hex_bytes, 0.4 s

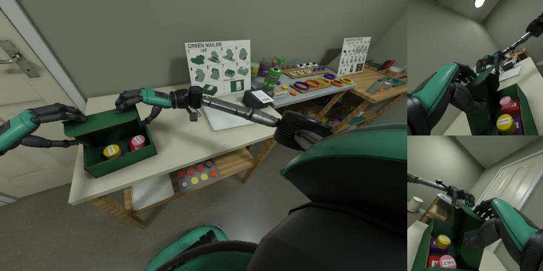R -214 310 343, -76 60 -24, -58 -80 -17, 69, tips 15 5 125, 21 89 126, 4 91 125, -12 88 121, -28 90 109. L -343 306 267, 57 62 54, -44 78 -44, 68, tips 15 -6 124, 21 -88 125, 4 -88 125, -12 -89 122, -28 -91 109. Base. Head -30 42. Camera 484, 5 75 66, 100 -7 0

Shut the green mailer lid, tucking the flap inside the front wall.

9116F58797F77F97FC7F18018288018007F38018007EA7FF8007E68008007ED8009119128808008008004DD800800800800800800800800800800800800800800800800800800800800
